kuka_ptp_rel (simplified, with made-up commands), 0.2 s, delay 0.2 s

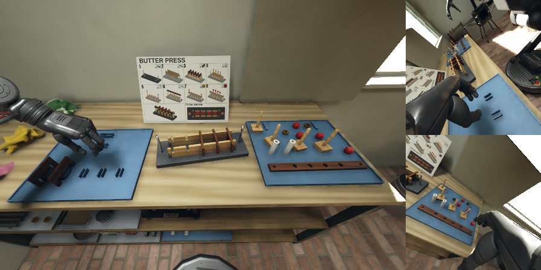R joints 4 82 48 119 88 -98 23, 369 -434 260, 0 0 -100, 100 0 0, 96, tips 15 -12 123, 21 106 124, 4 106 125, -13 107 122, -28 104 102. L joints 83 83 -65 96 124 -85 -68, 406 394 133, 0 -1 -100, -14 99 -1, 26, tips 14 -26 124, 24 -67 125, 6 -68 125, -10 -40 66, -21 -39 60. Torso joints 192. Base. Head 6 37. Camera 152 9 497, 69 8 -72, 10 -99 -1

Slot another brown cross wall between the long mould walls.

L: PTP_REL {A1 -0.92, A2 0.45, A3 0.69, A4 -8.21, A5 -0.28, A6 -5.17, A7 -7.72}
L: GRIP(26.4)
